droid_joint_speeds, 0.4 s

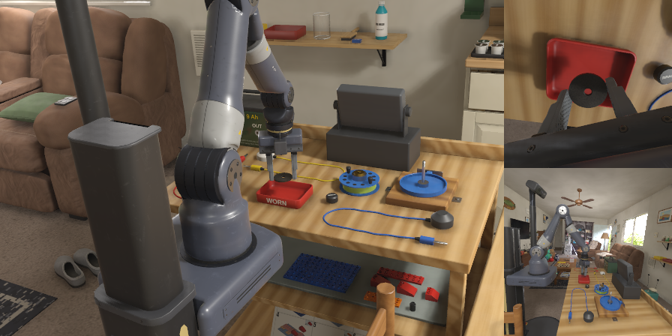R joints -8 34 106 0 40 -22, 428 55 72, 0 0 -100, 50 -86 0, 49. Torso joints 552. Base. Camera -747 -672 751, 74 52 -43, 54 -84 -9

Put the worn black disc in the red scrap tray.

[0.00, 0.09, -0.01, 0.00, -0.08, 0.00, 0.58, 0.000, 0.000, 0.000, 0.000]
